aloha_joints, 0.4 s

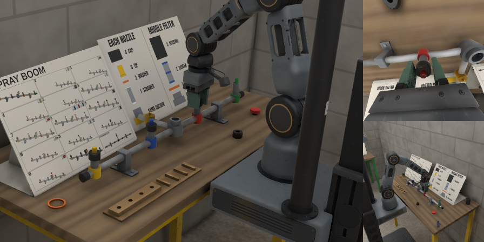R joints 13 11 122 0 47 165, 415 -80 98, -1 0 -100, -5 100 0, 37. Torso joints 465. Base. Camera -529 1365 798, 52 -75 -41, -81 -59 5
[0.220, 0.192, 2.131, -0.004, 0.827, 2.874, 0.39, 0.465, 0.000, 0.000, 0.000]

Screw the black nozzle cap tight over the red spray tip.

[0.220, 0.191, 2.134, -0.004, 0.824, 2.338, 0.39, 0.465, 0.000, 0.000, 0.000]
